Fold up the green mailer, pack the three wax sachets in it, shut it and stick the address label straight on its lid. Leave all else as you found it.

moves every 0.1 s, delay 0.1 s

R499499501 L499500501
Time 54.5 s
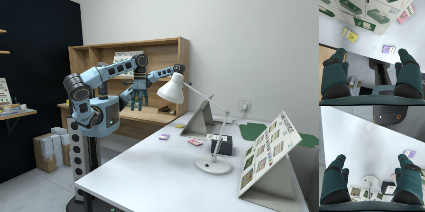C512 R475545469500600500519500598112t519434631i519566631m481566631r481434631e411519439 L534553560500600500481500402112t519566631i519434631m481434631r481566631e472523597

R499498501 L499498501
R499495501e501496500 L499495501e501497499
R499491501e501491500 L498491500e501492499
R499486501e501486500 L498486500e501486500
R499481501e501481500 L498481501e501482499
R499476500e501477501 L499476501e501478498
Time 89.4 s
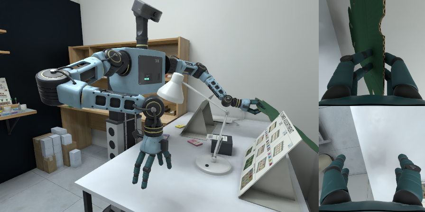C512 R495583380500600500561500579112t519434631i519566631m481566631r481434631e420513385 L668561528595516472510403480000t519509630i519496628m481497628r481509631e571502580

L495464501494500490500
L493458501493501489500t500477486i500524485m500524484r500466475
L491456501493501489500
L490456501493501489500
L488457502493501489500
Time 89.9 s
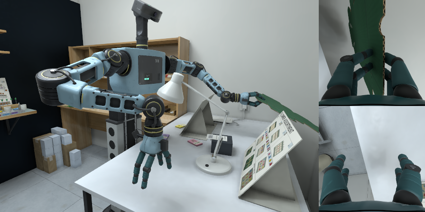C512 R495583380500600500561500579112t519434631i519566631m481566631r481434631e420513385 L666545529596501471498401489000t519508630i519496628m481497628r481509631e567499585

L486456501493502488500
L483455500493502488500
L479454497493503488500i500524486m500524485r500465474
L475455495493504489500
L472457493494505490500
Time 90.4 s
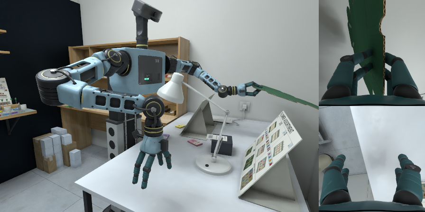C512 R495583380500600500561500579112t519434631i519566631m481566631r481434631e420513385 L660529529594486470484401498000t519508630i519496628m481497628r481509631e561497591

L469461493494505491500
L466466491495505492500
L463471490496505494500e478499513
Re501498499 L459475488497506495500
L457479488497506496500
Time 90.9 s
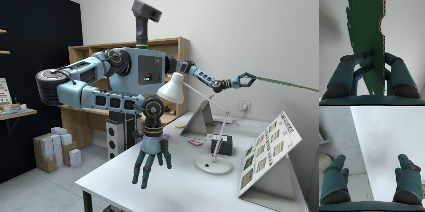C512 R495583380500600500561500579112t519434631i519566631m481566631r481434631e420513385 L645512525589473465474404508000t519508630i519496628m481497628r481509631e553495598

L461484489498506496500
L468489491499505497500
L480494494e490501504
Lt500477485i500523486m500523486r500465472
L496499499
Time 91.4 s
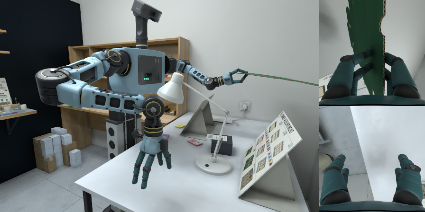C512 R495583380500600500561500579112t519434631i519566631m481566631r481434631e420513385 L632506521586469460471405512000t519508630i519496628m481497628r481509631e545493602

hold
hold
hold
B494499500
B483496501
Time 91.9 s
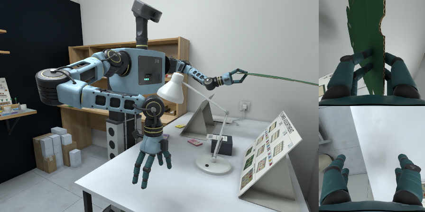C512 R495583380500600500561500579112t519434631i519566631m481566631r481434631e420513385 L632506521586469459471405512000t519508630i519496628m481497628r481509631e545494602

L496498502499500499500 B471493502
B461491502
B452489502
B445488503
Li500522487m500522487 B440487503
